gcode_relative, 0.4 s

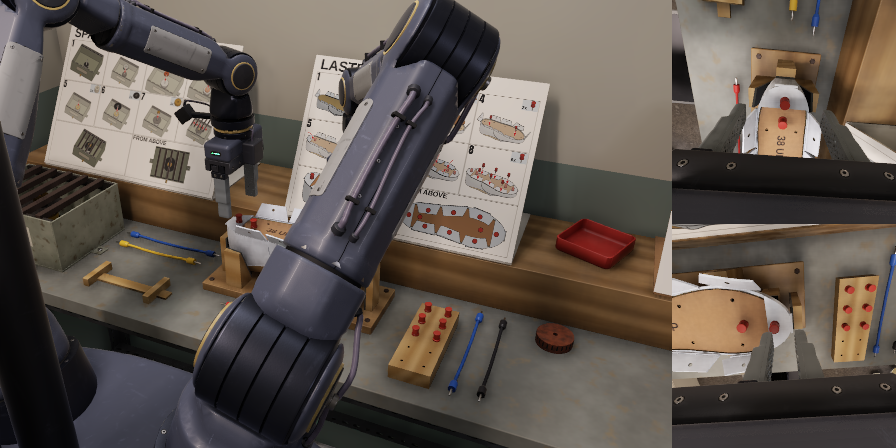R 521 -113 164, 0 0 -100, 1 -100 0, 22. L 527 119 163, 0 0 -100, 100 1 0, 78. Base. Camera -352 -447 689, 80 35 -49, 40 -91 1

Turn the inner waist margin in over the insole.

T1 G91 G1 X-15.6 Y-83.7 Z20.3
T2 G91 G1 X-3.7 Y-29.4 Z8.4 A0.3 B-3.4 C0.0 S109.6
